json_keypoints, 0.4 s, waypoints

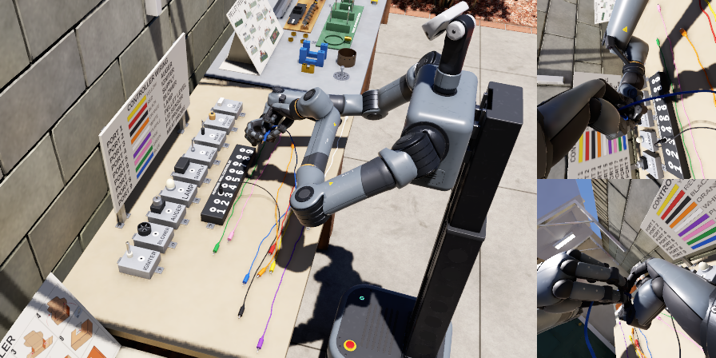R 545 25 226, -60 80 5, 79 57 22, 1, tips 17 33 108, 25 56 109, 6 45 64, -14 43 57. L 537 7 243, 49 38 -78, -60 80 2, 3, tips 17 -35 123, 24 -55 125, 6 -55 124, -13 -41 57. Base. Camera 111 1420 1361, 21 -72 -66, -95 -31 3
{"right": {"points": [616.1, -70.9, 220.2, 536.2, 19.3, 223.4, 553.0, 31.4, 228.1], "thumb": [16.7, 32.6, 107.5], "index": [24.7, 55.7, 109.3], "middle": [5.6, 44.9, 63.7], "ring": [-13.6, 43.1, 56.6]}, "left": {"points": [477.9, -38.8, 336.8, 529.7, 16.4, 243.0, 543.7, -2.3, 242.7], "thumb": [17.2, -34.9, 123.1], "index": [24.2, -54.6, 124.6], "middle": [5.6, -54.9, 124.4], "ring": [-13.4, -41.2, 57.4]}, "base": [0.0, 0.0, 0.000]}

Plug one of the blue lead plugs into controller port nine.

{"right": {"points": [616.2, -71.1, 220.3, 533.9, 17.2, 222.8, 555.3, 32.8, 228.7], "thumb": [17.4, 27.8, 107.8], "index": [25.3, 61.4, 109.3], "middle": [5.6, 45.0, 64.2], "ring": [-13.5, 43.2, 56.5]}, "left": {"points": [477.9, -38.8, 336.7, 530.8, 15.2, 242.9, 542.7, -0.8, 242.6], "thumb": [17.2, -45.3, 120.1], "index": [24.1, -48.4, 122.5], "middle": [5.6, -48.1, 121.5], "ring": [-13.4, -41.9, 56.7]}}
